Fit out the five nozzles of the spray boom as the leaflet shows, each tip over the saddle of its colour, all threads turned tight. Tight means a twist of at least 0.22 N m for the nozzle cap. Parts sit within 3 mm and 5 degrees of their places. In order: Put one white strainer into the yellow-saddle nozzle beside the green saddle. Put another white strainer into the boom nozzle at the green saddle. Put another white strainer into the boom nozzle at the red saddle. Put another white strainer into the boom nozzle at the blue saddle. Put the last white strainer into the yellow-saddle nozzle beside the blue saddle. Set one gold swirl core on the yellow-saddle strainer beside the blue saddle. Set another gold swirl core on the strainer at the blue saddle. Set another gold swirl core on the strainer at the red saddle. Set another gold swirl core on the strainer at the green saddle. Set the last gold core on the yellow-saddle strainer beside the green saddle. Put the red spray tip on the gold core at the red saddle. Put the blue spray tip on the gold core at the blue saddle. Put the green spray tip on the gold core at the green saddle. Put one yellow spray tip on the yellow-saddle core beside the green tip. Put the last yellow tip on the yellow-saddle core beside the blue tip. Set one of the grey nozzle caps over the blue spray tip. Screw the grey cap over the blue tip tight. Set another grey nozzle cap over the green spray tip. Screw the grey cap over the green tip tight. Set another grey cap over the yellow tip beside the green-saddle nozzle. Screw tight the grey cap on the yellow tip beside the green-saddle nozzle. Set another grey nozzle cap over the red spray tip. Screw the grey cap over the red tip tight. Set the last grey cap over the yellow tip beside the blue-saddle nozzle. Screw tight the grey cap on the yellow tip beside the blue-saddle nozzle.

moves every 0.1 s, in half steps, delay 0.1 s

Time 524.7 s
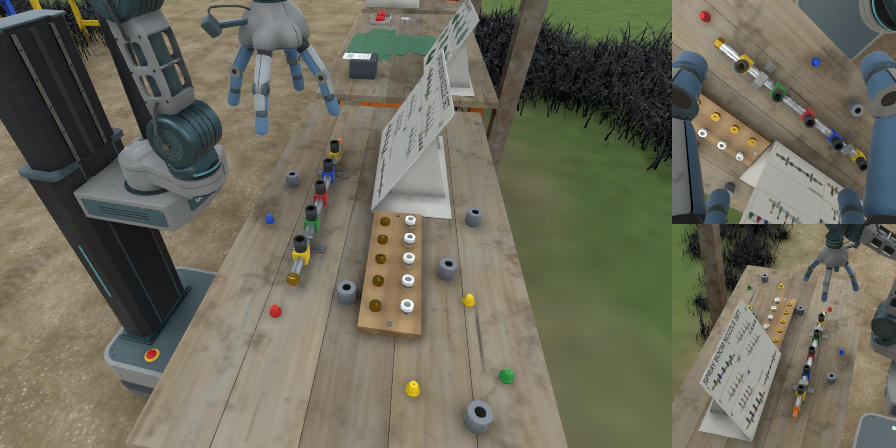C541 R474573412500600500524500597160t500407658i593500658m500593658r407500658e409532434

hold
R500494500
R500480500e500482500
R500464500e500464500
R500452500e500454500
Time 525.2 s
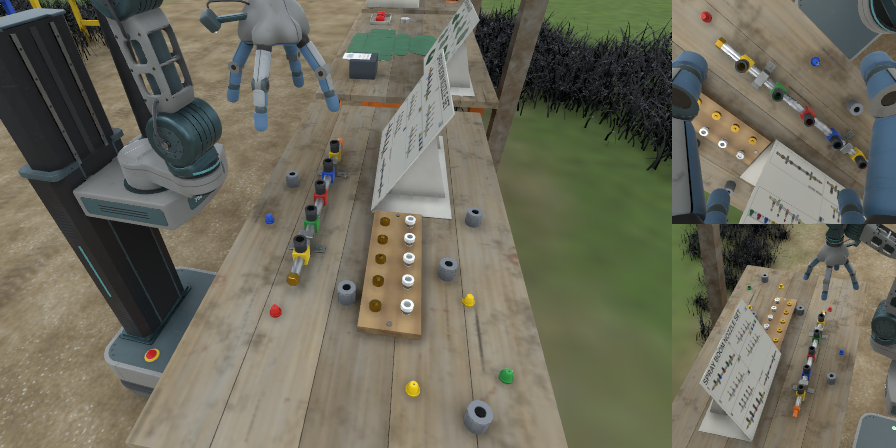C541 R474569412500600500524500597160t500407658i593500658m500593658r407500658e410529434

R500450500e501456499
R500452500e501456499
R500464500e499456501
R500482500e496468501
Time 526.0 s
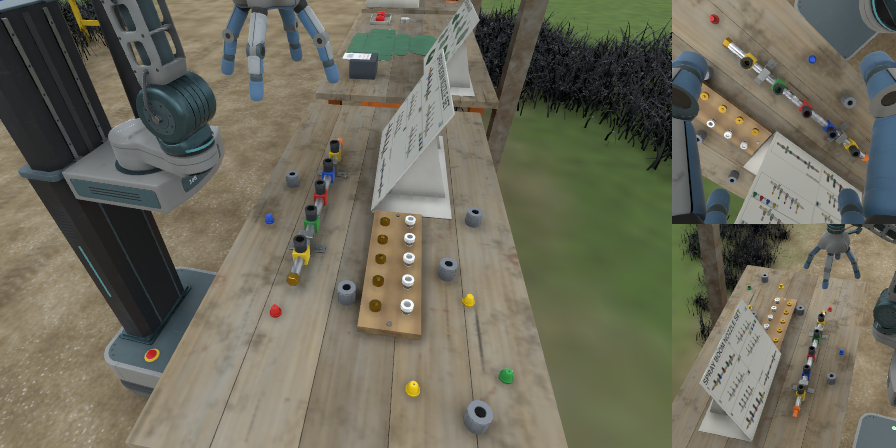C541 R474559412500600500524500597160t500407658i593500658m500593658r407500658e409518434

hold
B500500498
B501500491
B502500478
B503500464
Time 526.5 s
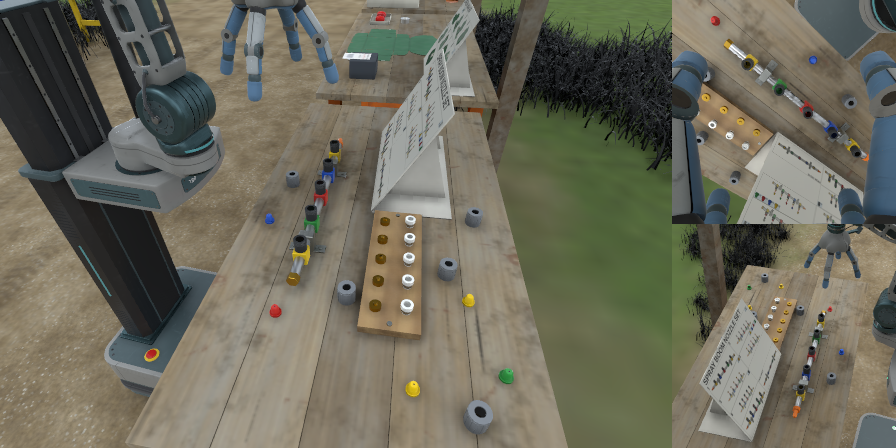C541 R473559409500600500527500596160t500407658i593500658m500593658r407500658e409518433

R500500497 B504500452
B505500443
R499500499 B506500435
B507500429
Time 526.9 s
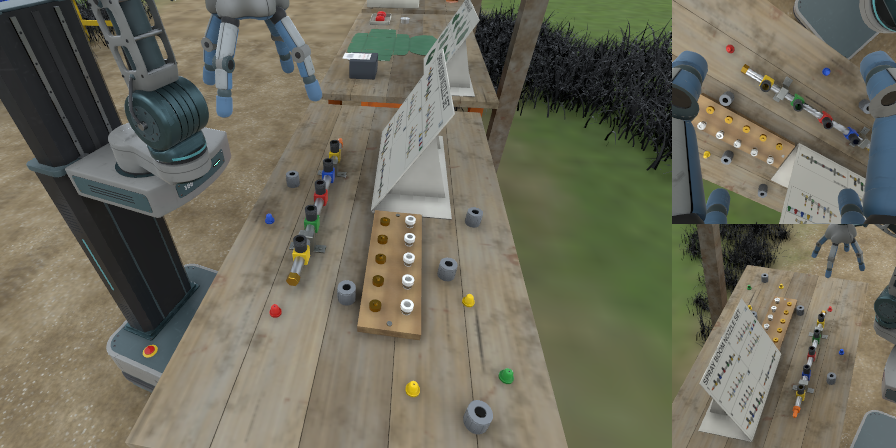C541 R466559391500600500542500591160t500407658i593500658m500593658r407500658e407518426

R499498499 B507500425
B507499423
R499500499 B507499424
B506499427
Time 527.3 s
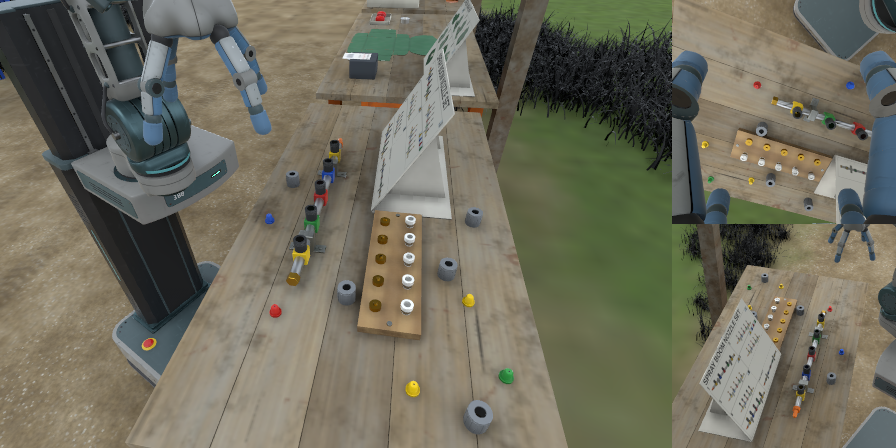C541 R451559370500600500562500579160t500407658i593500658m500593658r407500658e402518417

B506499433
B505500440
B505500449
R501500501 B504500460
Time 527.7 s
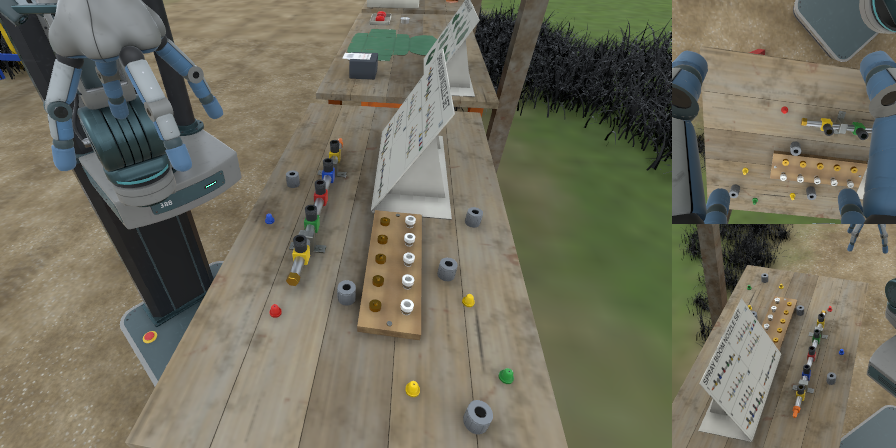C541 R436559355500600500575500566160t500407658i593500658m500593658r407500658e396518411

B503500472
B501500484
R503498503
hold
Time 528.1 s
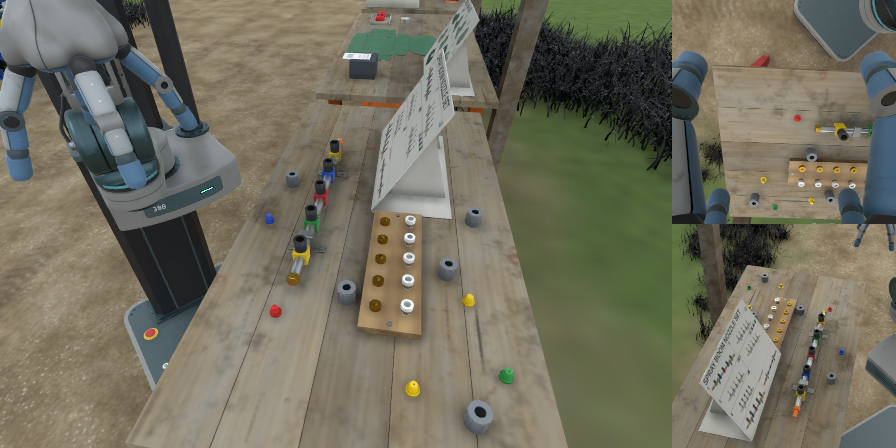C541 R431559351500600500579500561160t500407658i593500658m500593658r407500658e394518409

hold
hold
hold
R516510502t500511500i490500500m500490500r510500500
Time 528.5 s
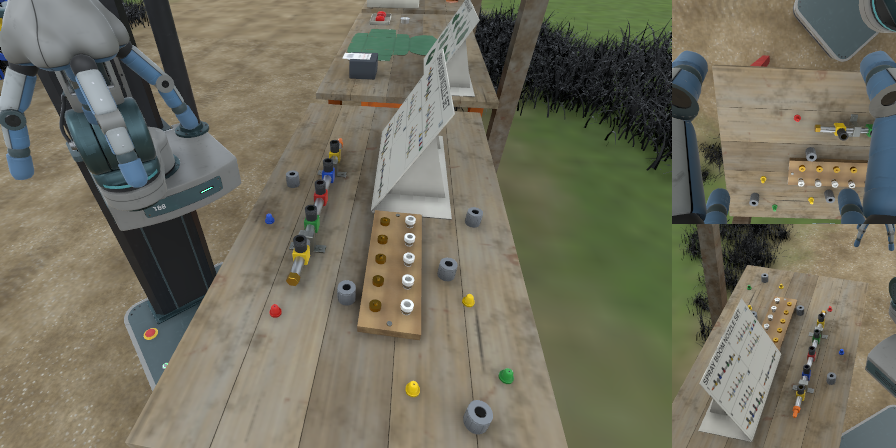C541 R431559351500600500579500562160t500407658i593500658m500593658r407500658e394518409

R534524501t500512500i488500500m500488500r512500500
R558540500t500511500i489500500m500489500r511500500
R572550501500502500500t500510499i490500499m500490499r510500499
R582556502t500511500i489500500m500490500r510500500
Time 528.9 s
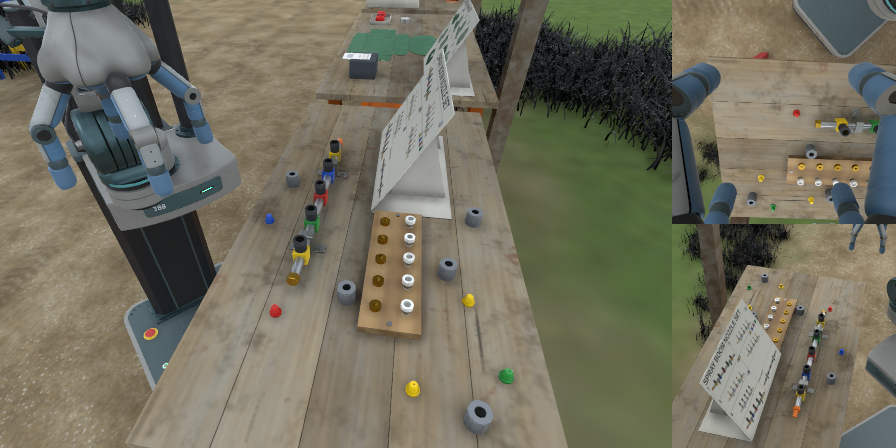C541 R442566352500600500579500561139t500421658i580500658m500580658r420500658e399517407

R586560504t500511500i489500500m500489500r511500500
R588560503t500512500i489500500m500489500r511500500
R588562503t500511500i489500500m500489500r511500500
R589560501499502499500t500511500i489500500m500489500r511500500
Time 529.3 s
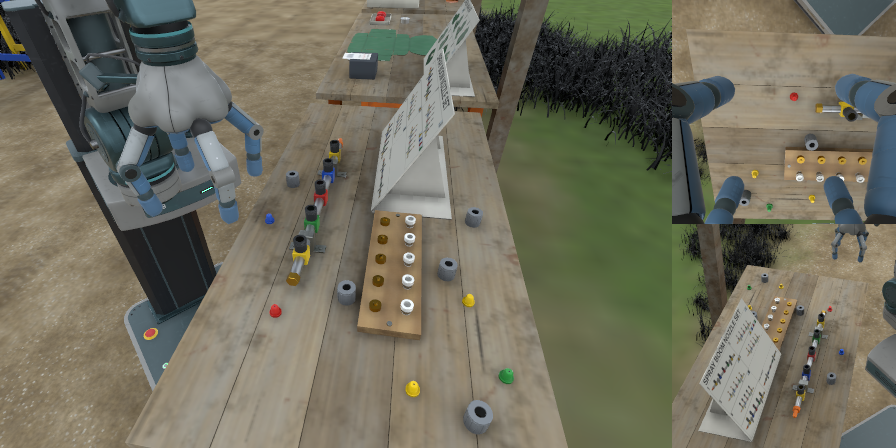C541 R459579353499600500579500561111t500436658i567500658m500567658r433500658e408517403

R589560501t500512500i489500500m500489500r511500500
R589560501t500512500i489500500m500489500r511500500
R586562501t500512500i488500500m500488500r512500500
R586562501499502499500t500512500i488500500m500488500r512500500
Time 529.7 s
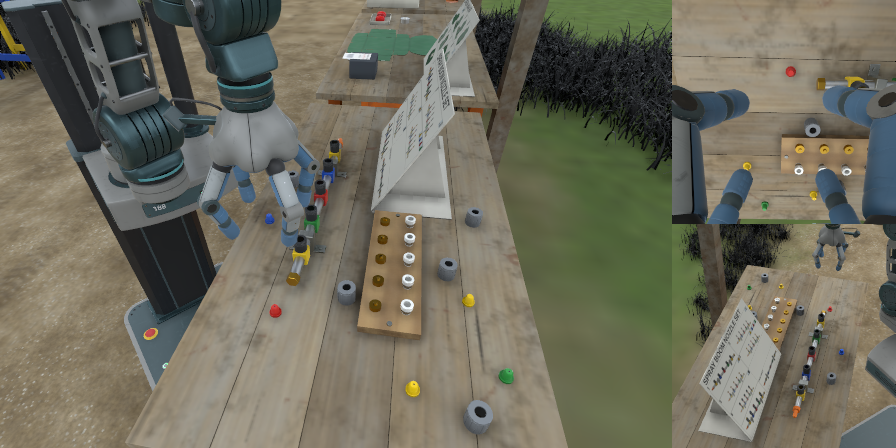C541 R478592353499600500580500560084t500451658i554500658m500554658r446500658e422519398

R589560501t500512500i488500500m500488500r512500500
R589560501t500513500i487500500m500487500r513500500
R589560501t500513500i487500500m500487500r513500500
R588560500t500512500i487500500m500487500r513500500
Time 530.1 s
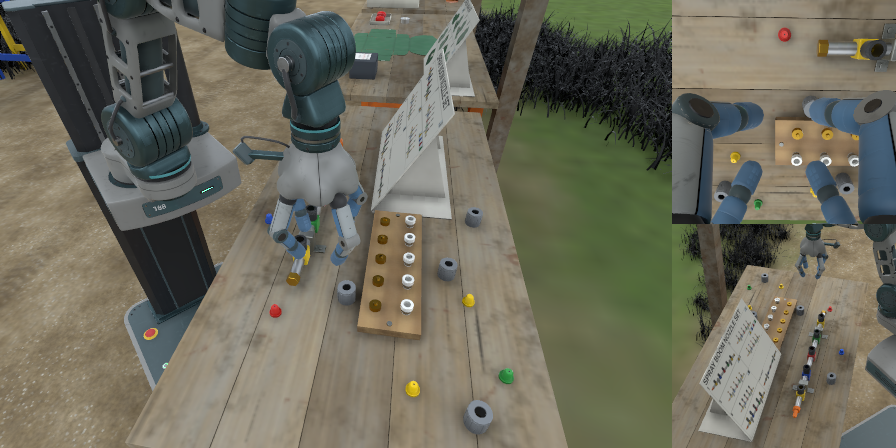C541 R496604354499600500580501559053t500467658i539500658m500539658r461500658e438524393

R588560500500502497500t500506500i487500500m500487500r513500500
R588562500t500504498i494500498m500494498r506500498
R586560501t500513495i482500493m500482493r518500493
R583558501499502499500t500505498i493500497m500493497r507500497
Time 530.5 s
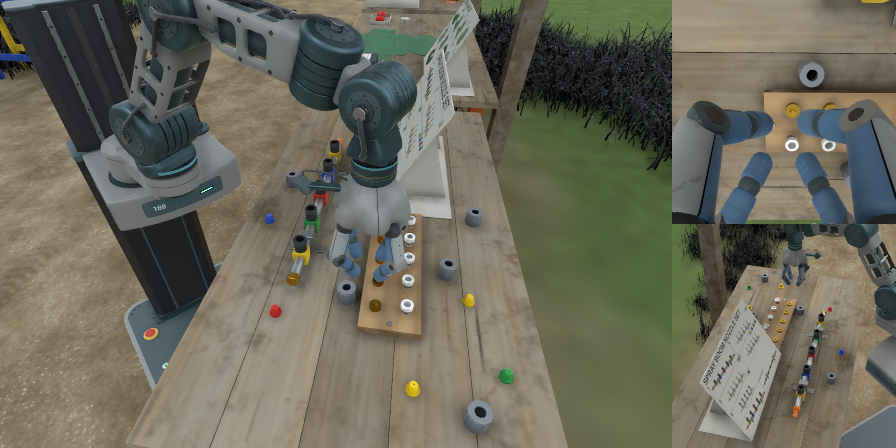C541 R514617354499600501581500559030t500477656i526500656m500526656r474500656e454534389

R579554499t500510496i483500493m500483493r517500493
R562542499t500494503i506500503m500506503r494500503
R542528498t500493503i507500504m500507504r493500504
R521512499
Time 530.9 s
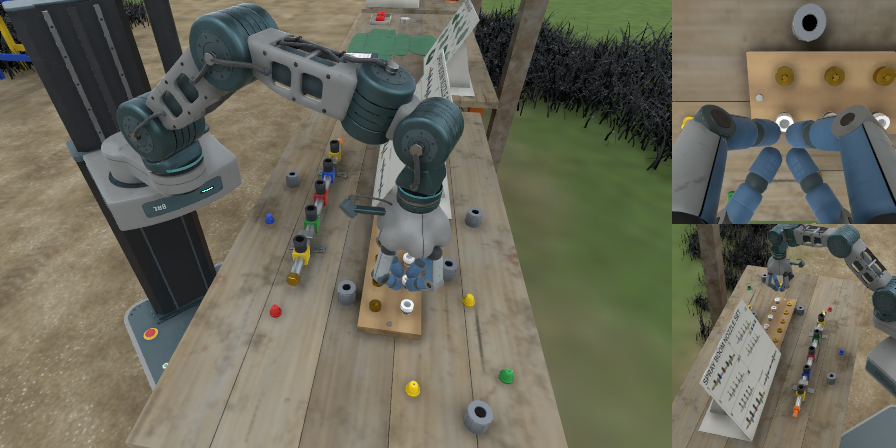C541 R527626355499600500581500558025t500478656i521500655m500521655r479500655e465546388

R507504499
hold
hold
hold
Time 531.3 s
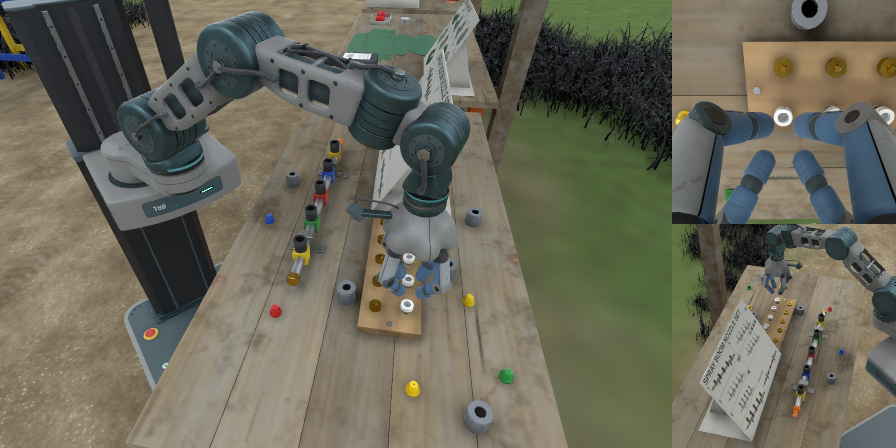C541 R528627355500600500581500558031t500475657i525500657m500525657r475500657e466546388

hold
R500498497
hold
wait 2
R500518500
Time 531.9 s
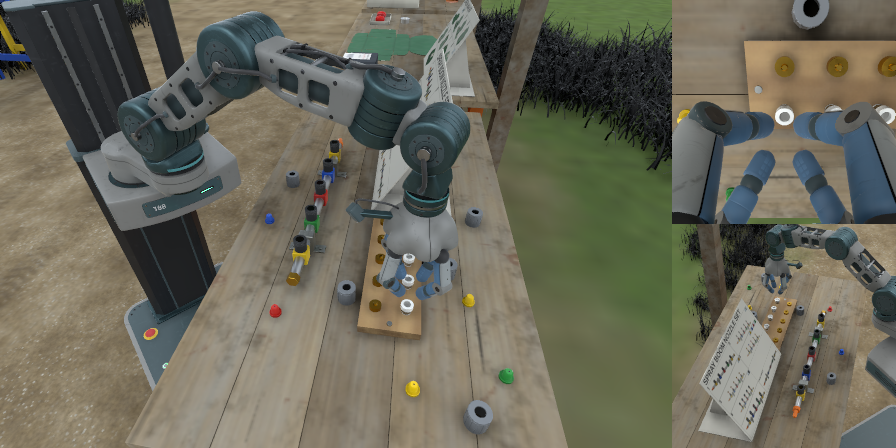C541 R528627354500600500581500558031t500475657i525500657m500525657r475500657e466547388

R500538500
R500554500
R499560499
R497550500
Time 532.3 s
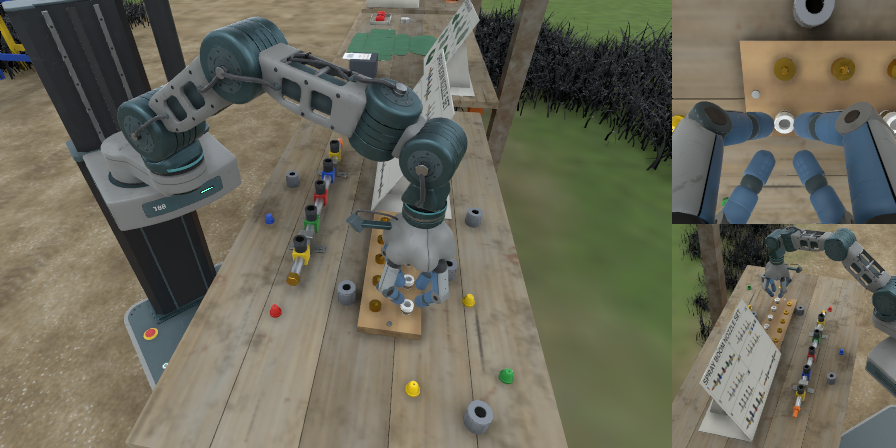C541 R528635354500600500581500558031t500475657i525500657m500525657r475500657e467550387

R499536501
R499518501
R500506500
hold
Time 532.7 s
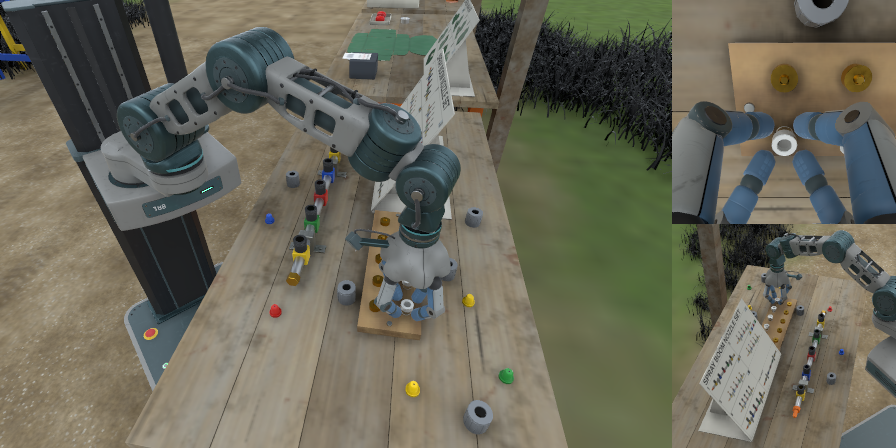C541 R528641355500600500581500558031t500475657i525500657m500525657r475500657e468551386

hold
Rt500504500i496500500m500496500r504500500
hold
Rt500505500i495500500m500495500r505500500
Rt500505500i495500500m500495500r505500500
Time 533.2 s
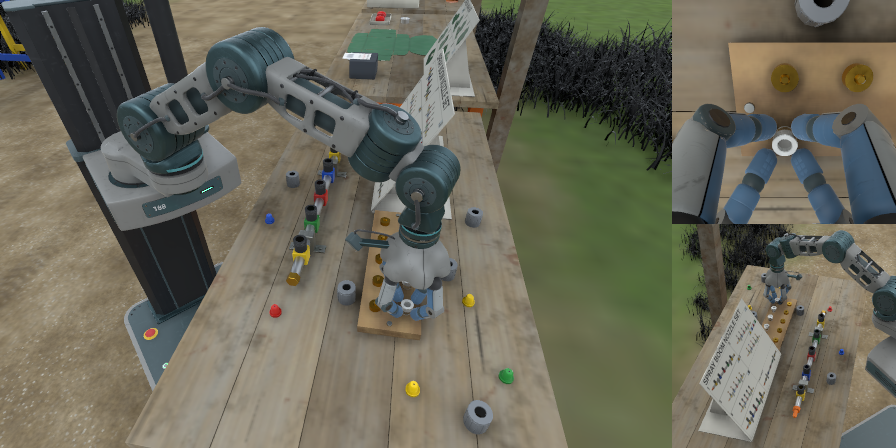C541 R528641355500600500581500558025t500478657i522500657m500522657r478500657e468551386

Rt500505500i495500500m500495500r505500500
Rt500502500i495500500m500498500r505500500
Rt500503498i495500497m500495497r505500497
Rt500506496i489500494m500489494r510500494
Rt500509494i485500491m500484491r515500491
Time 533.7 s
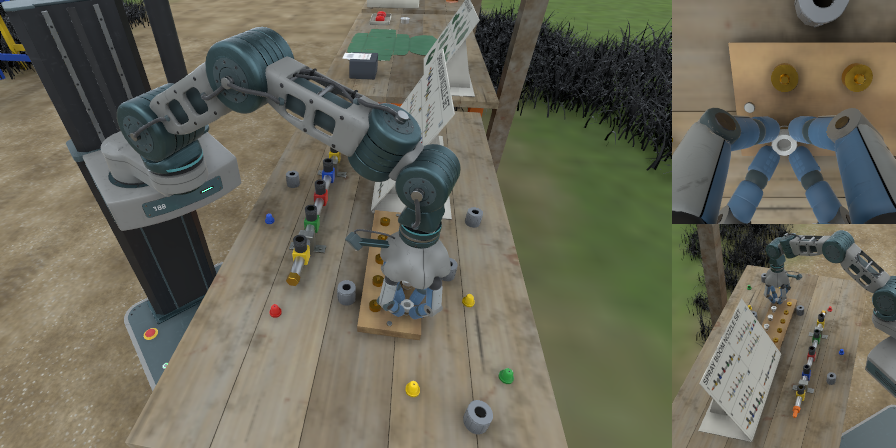C541 R528641355500600500581500558019t500481657i519500658m500519658r481500658e468551386

Rt500509495m500485492
R500492500t500508496i486500493m500486493r514500493
R500482500t500508497
R499468501
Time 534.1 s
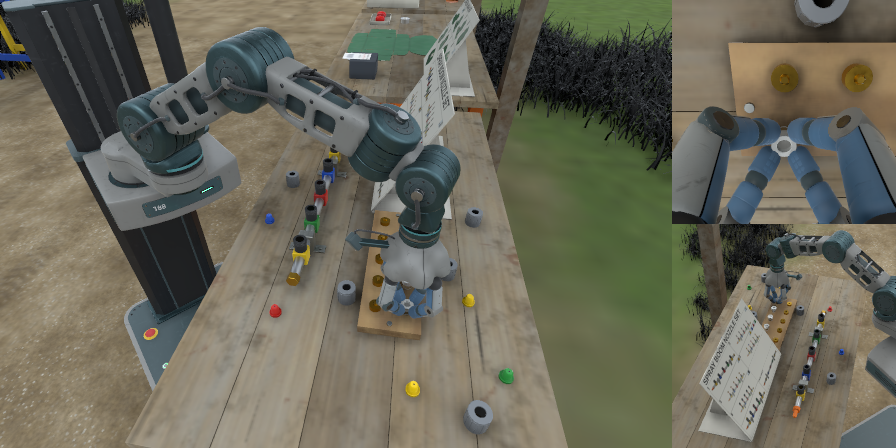C541 R528640355500600500581500558017t500482656i518500657m500519657r482500657e468551387

R493458504
R477452516
R449452534
R426456550
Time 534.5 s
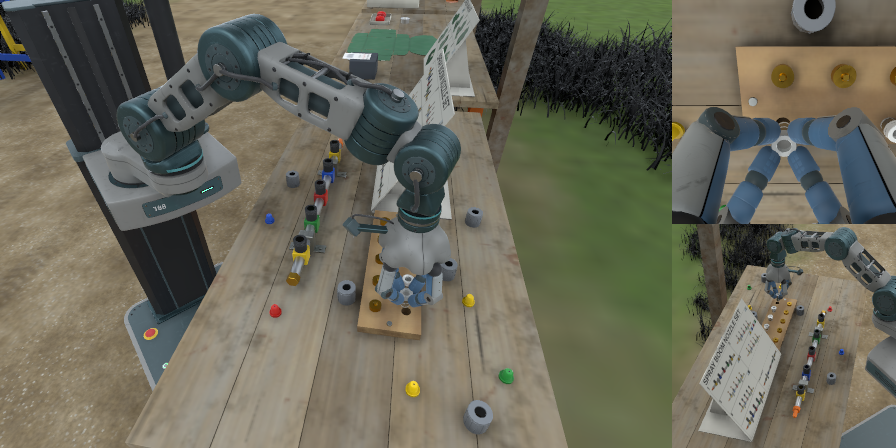C541 R525632357500600500581500558017t500482656i518500657m500518657r482500657e462542389

R415462558
R410470562
R409474564
R409474564
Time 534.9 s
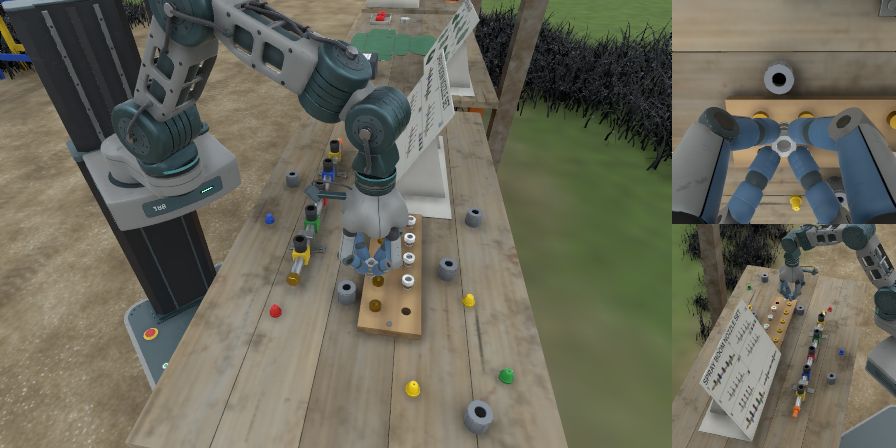C541 R507625369501600499581500558017t500482656i518500657m500518657r482500657e446526397

R409472561
R412474561
R413474560
R425478552
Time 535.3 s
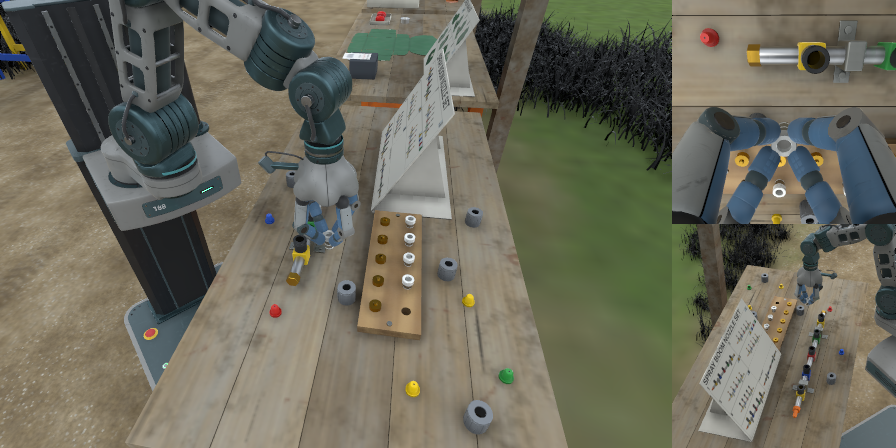C541 R489619381501600499582499558017t500482656i518500657m500518657r482500657e427518406

R444484539
R467492523
R487496510
hold
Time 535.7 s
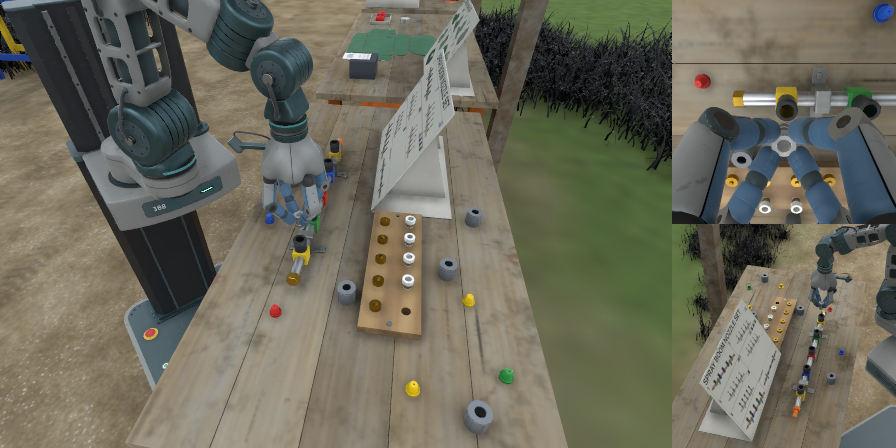C541 R479616388501600500581500558017t500482656i518500657m500518657r482500657e418517409

R500500500
hold
R500504500
R500520500
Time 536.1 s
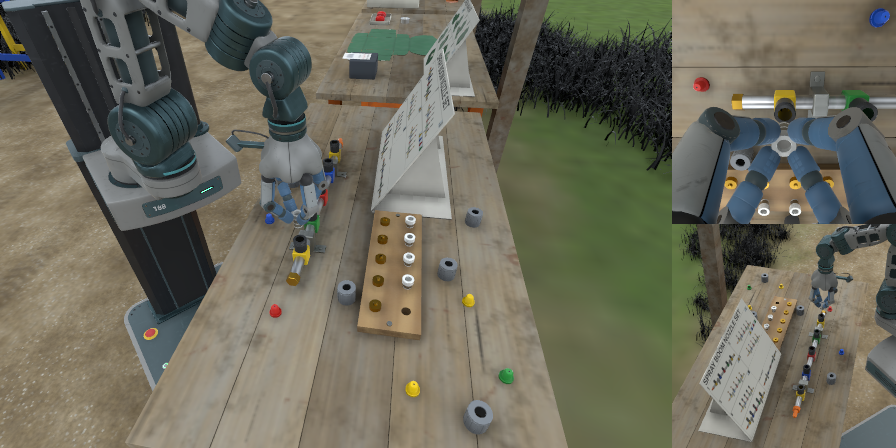C541 R478616388500600500581500558017t500482656i518500657m500518657r482500657e418517409

R500536500
R500542500
R500538500
R500534500
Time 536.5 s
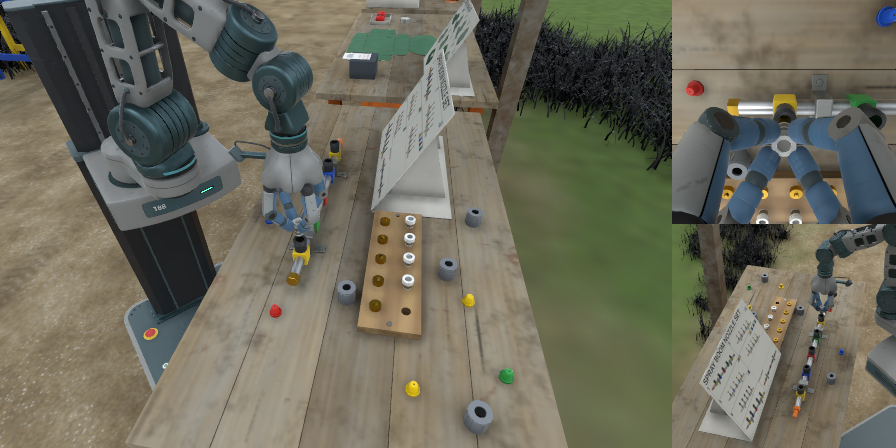C541 R479623388500600500581500558017t500482656i518500657m500518657r482500657e423518408

R500530500
R500528500
R500524500
R500516500
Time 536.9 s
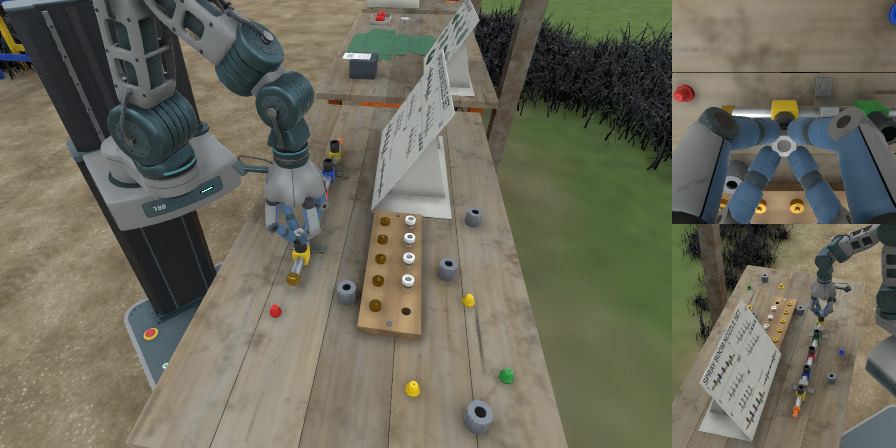C541 R479630388500600500581500558017t500482656i518500657m500518657r482500657e427518406

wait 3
Rt500504499i493500497m500493497r507500497
Rt500501500i499500500m500501500r499500500
Rt500498500i502500500m500502500r498500500
Rt500496500i504500500m500504500r496500500
Rt500495500i504500500m500504500r496500500
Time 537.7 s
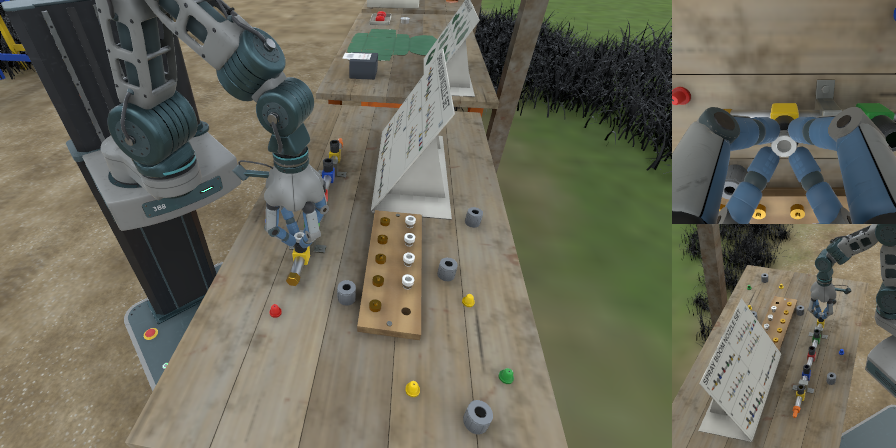C541 R479631388500600500581500558021t500481657i520500657m500521657r480500657e427518406

Rt500497500
Ri502500500
Rt500499500i502500500r499500500
R500490500t500498500i502500500m500501500r499500500
R500472500i502500500r499500500
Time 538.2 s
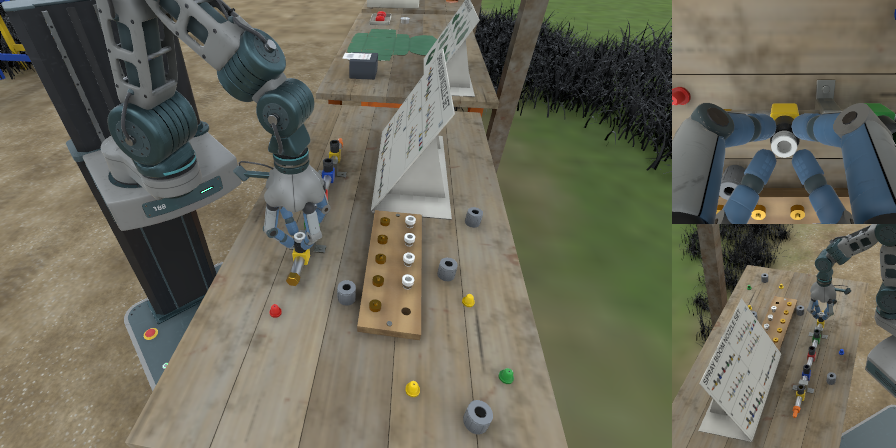C541 R479631388500600500581500558029t500477657i524500657m500524657r476500657e427518406

R511458495m500501500r499500500
R534452487
R564464475
R587486467
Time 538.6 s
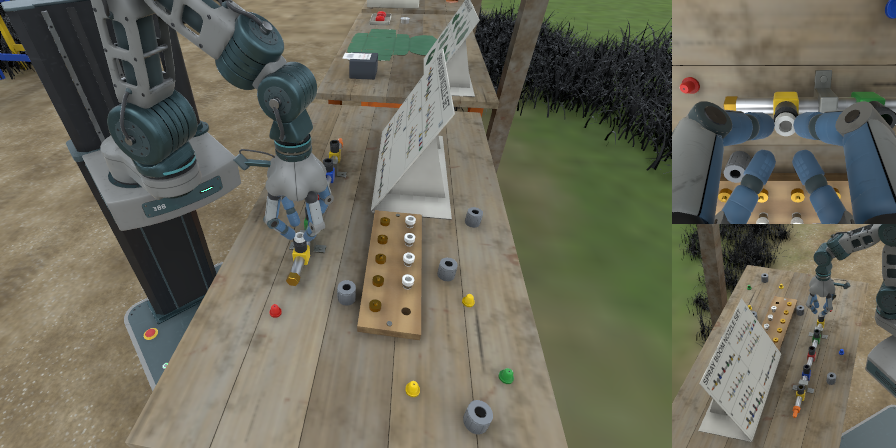C541 R483622386500600500582500558031t500475657i525500657m500525657r475500657e428518406

R599504465
R602512462
R602514462
R603516461
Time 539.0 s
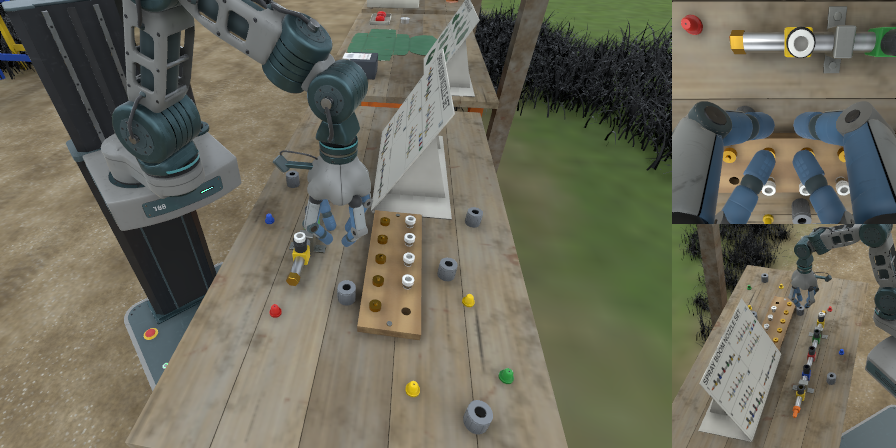C541 R503623379499600500581500558031t500475657i525500657m500525657r475500657e446525401

R602516462
R597514466
R582512470
R561510478
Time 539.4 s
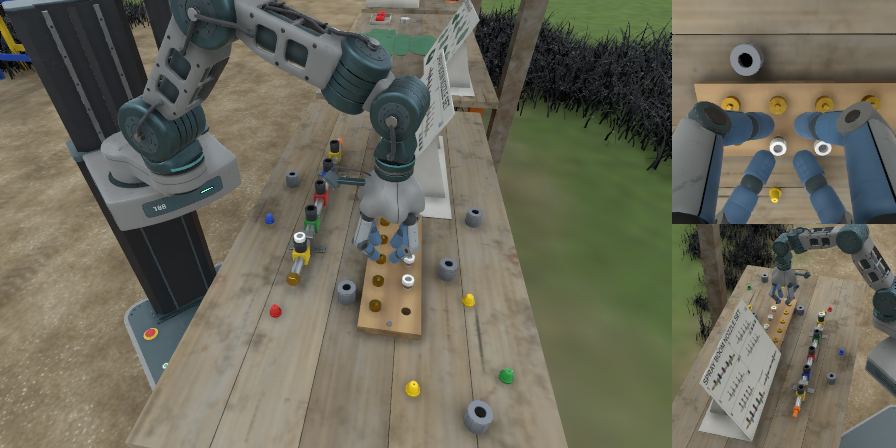C541 R524626372499600501581500558031t500475657i525500657m500525657r475500657e463538397

R537506484
R517502495
hold
hold
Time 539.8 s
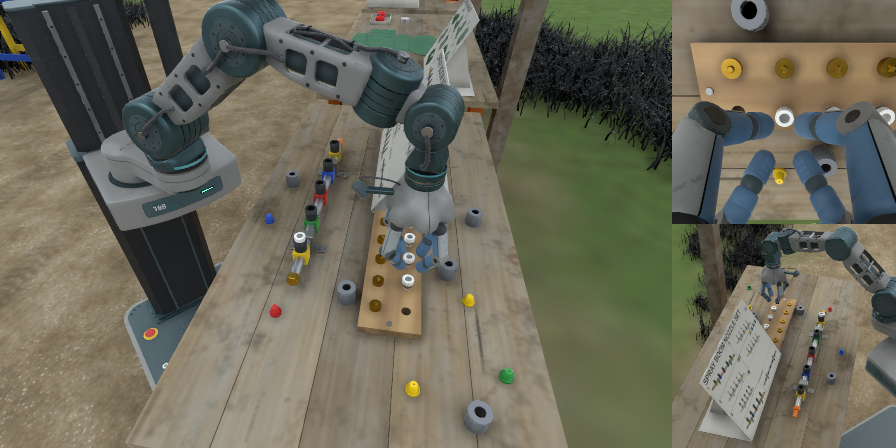C541 R531627369500600500581500558031t500475657i525500657m500525657r475500657e466542396

hold
R500518497
R500536500
R500554500
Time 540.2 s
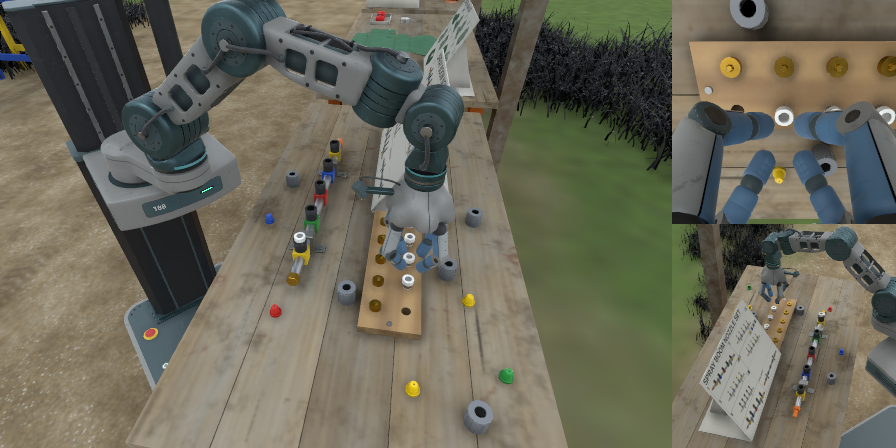C541 R530629369500600500581500558031t500475657i525500657m500525657r475500657e467543395

R500560500
R499552499
R500534500
R500516500
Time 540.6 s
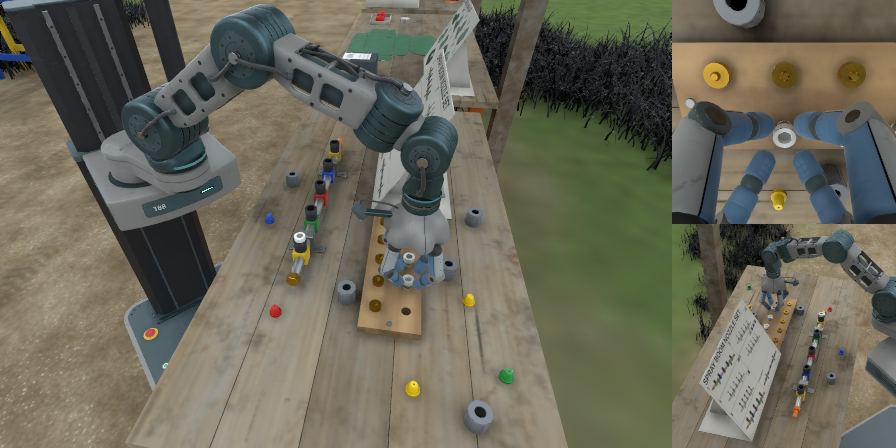C541 R531640369500600500581500558031t500475657i525500657m500525657r475500657e469547394

hold
hold
hold
Rt500504500i496500500m500496500r504500500
hold
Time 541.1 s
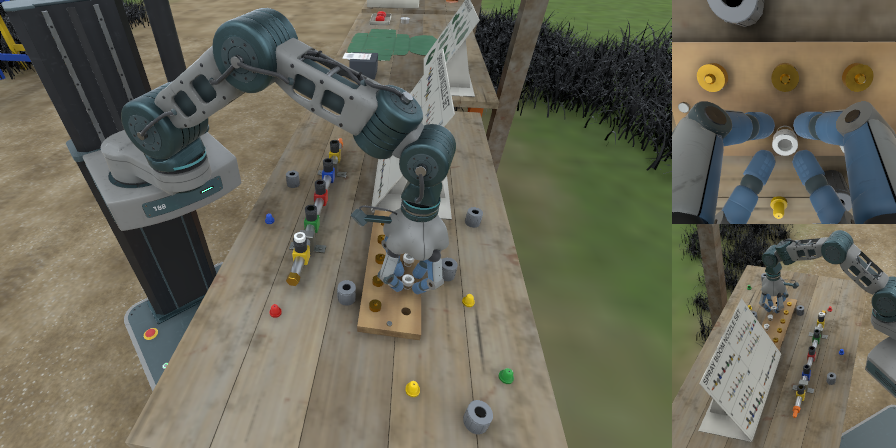C541 R531641369500600500581500558030t500476657i525500657m500525657r476500657e469547394

Ri496500500m500496500r504500500
Rt500504500i495500500m500495500r504500500
Rt500504500r504500500
Rt500504500i495500500m500495500r504500500
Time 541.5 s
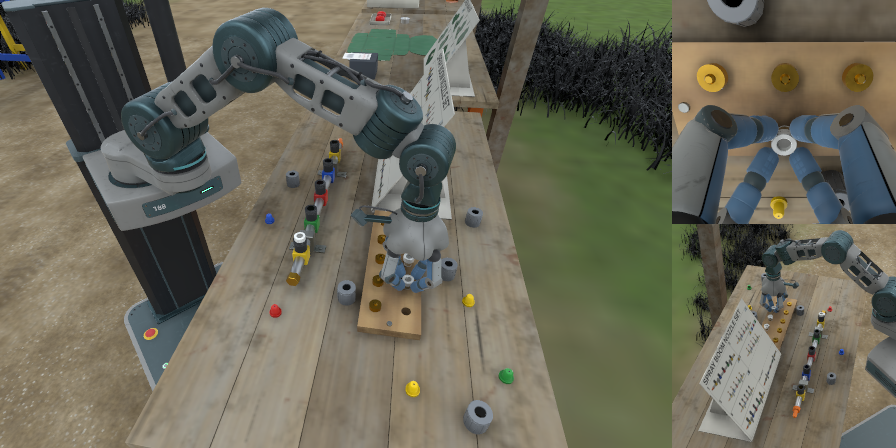C541 R531641369500600500581500558020t500481657i520500658m500520658r480500657e469547394

Rt500501500i497500499m500497499r502500499
Rt500504498i492500496m500491496r508500496
R500502500t500508495i486500492m500486492r513500493
Rt500509495i485500492m500485492r515500493
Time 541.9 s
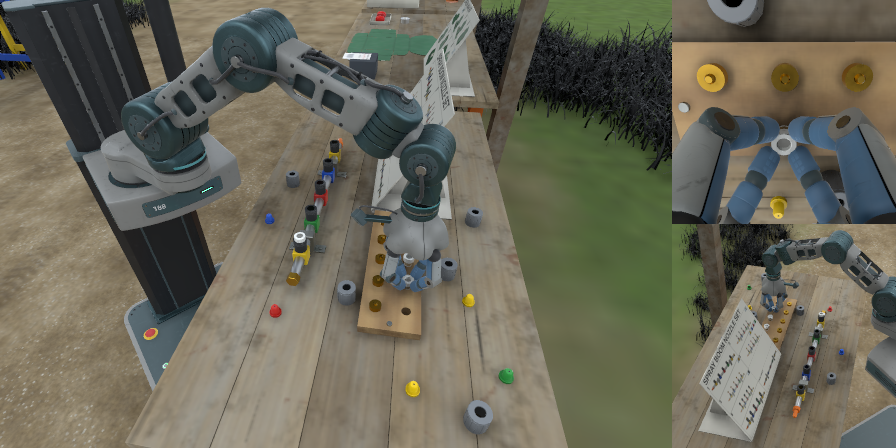C541 R531641369500600500581500558018t500481657i519500657m500519658r481500657e469547394

R500494500r514500493
R500482500i487500493
R499470501
R497464503
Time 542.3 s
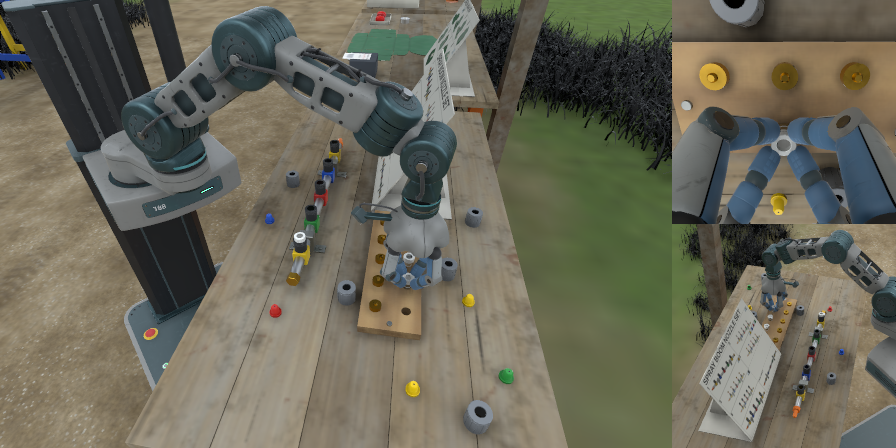C541 R531638369500600500581500558017t500482656i518500657m500518657r482500657e469545395

R487460512
R468454530
R448454547
R432462562
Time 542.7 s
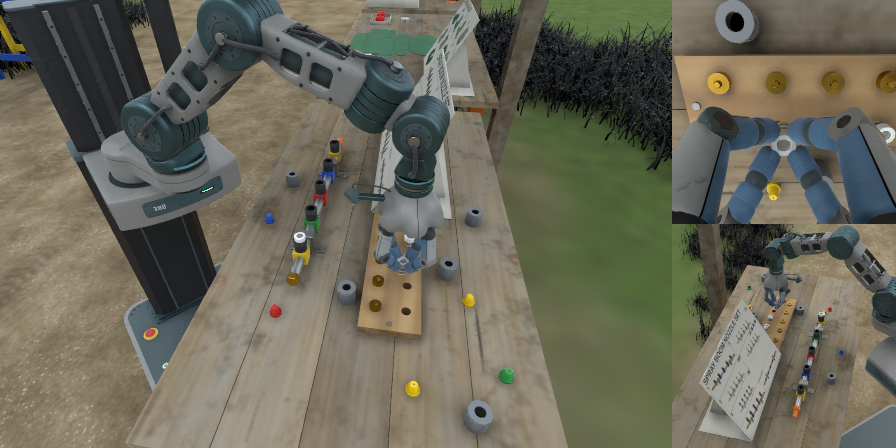C541 R525629375501600500581500558017t500482656i518500657m500518657r482500657e462536398

R426472567
R423476570
R423476570
R423476573
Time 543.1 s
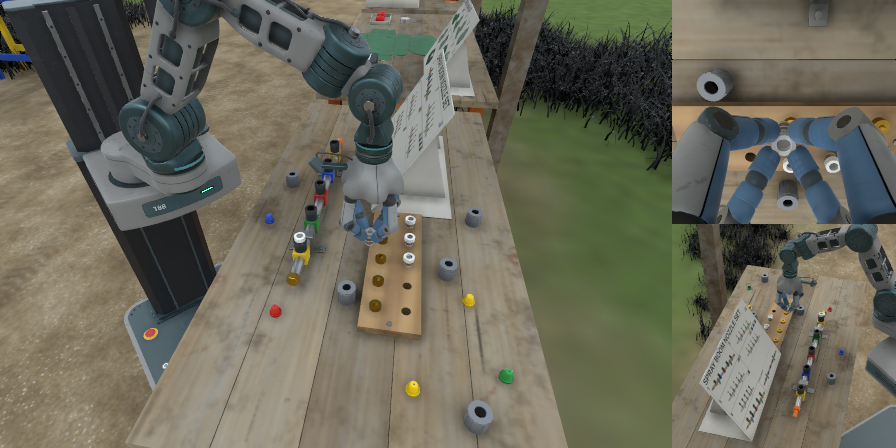C541 R511625387501600500581500558017t500482656i518500657m500518657r482500657e451527404

R423478573
R423478573
R424478569
R429478564e425484535
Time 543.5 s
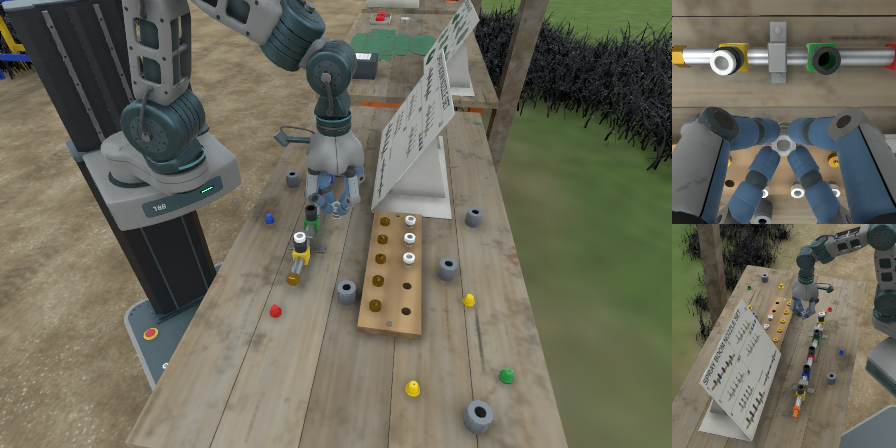C541 R493619403501600499582499558017t500482656i518500657m500518657r482500657e430518413

R440482556
R456486544
R472492526
R488496511
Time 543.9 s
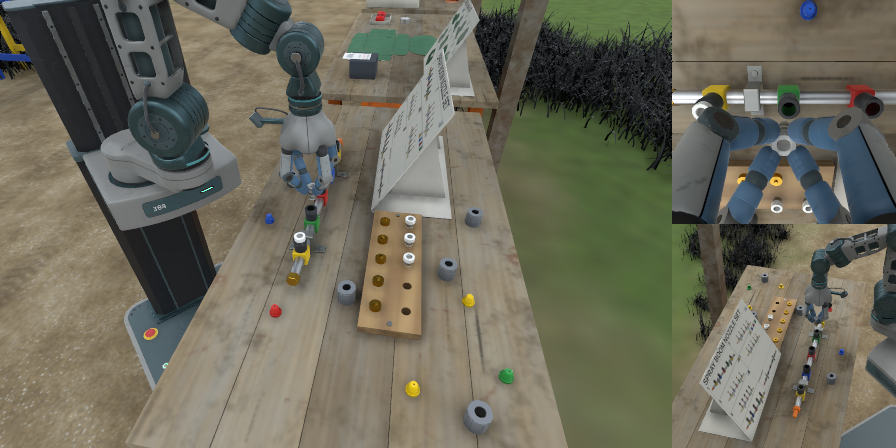C541 R483616412501600500582500558017t500482656i518500657m500518657r482500657e419517417

hold
hold
hold
R500520500
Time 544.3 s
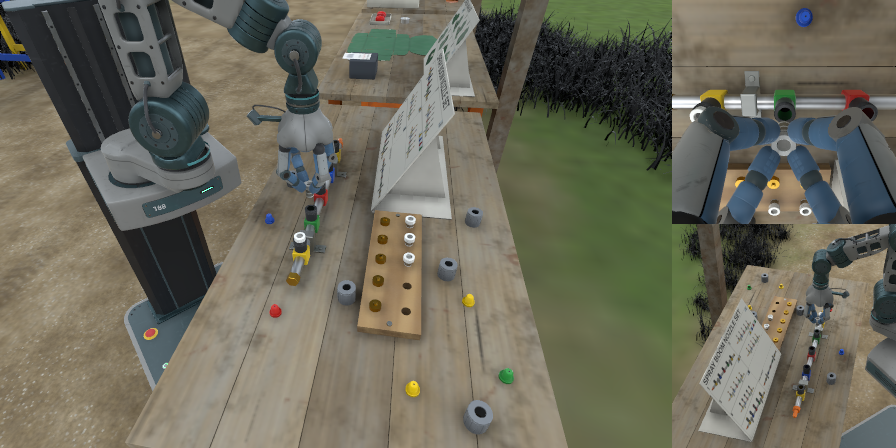C541 R483616413500600500581500558017t500482656i518500657m500518657r482500657e419517417

R499538501
R499544501
R500538500
R500532500500500500500
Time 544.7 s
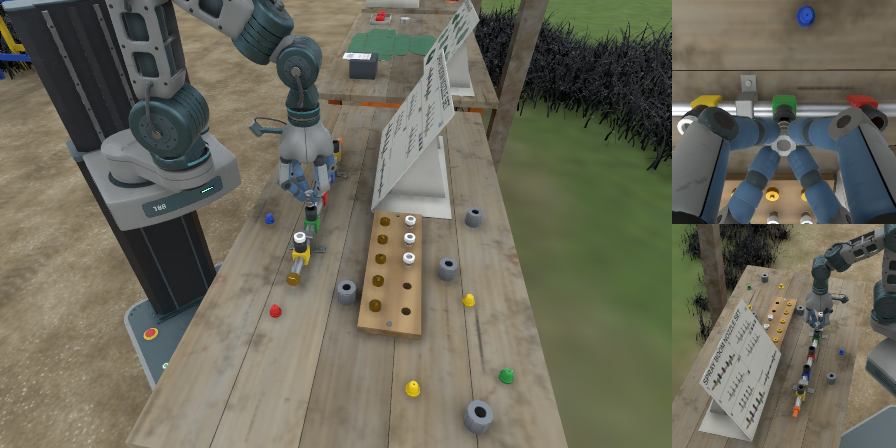C541 R483624413500600500581500558017t500482656i518500657m500518657r482500657e424517417

R500528500
R500528500
R500524500
R500516500
